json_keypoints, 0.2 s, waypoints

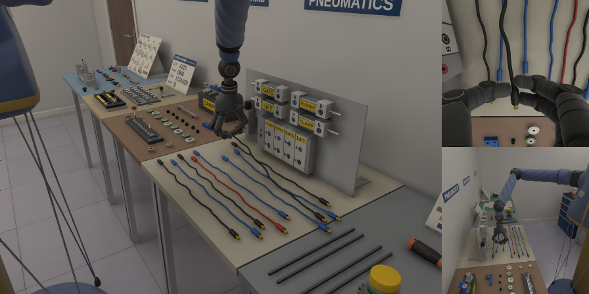R 763 -222 96, 2 5 -100, -99 14 -1, 5, tips 0 -17 159, 15 6 160, -15 15 160. Base. Camera 41 -1212 639, 51 74 -43, 82 -58 -3
{"arm": {"points": [760.7, -228.5, 215.7, 775.6, -224.0, 96.0, 750.4, -220.3, 95.7], "thumb": [0.0, -17.2, 158.7], "index": [15.2, 6.3, 160.4], "middle": [-15.2, 15.4, 160.4]}, "base": [0.0, 0.0, 0.000]}

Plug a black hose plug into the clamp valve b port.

{"arm": {"points": [762.0, -239.6, 225.1, 773.3, -236.9, 105.2, 754.1, -231.1, 105.2], "thumb": [0.0, -10.2, 155.7], "index": [15.2, 1.3, 157.4], "middle": [-15.2, 8.3, 157.5]}, "base": [0.0, -0.1, 0.000]}
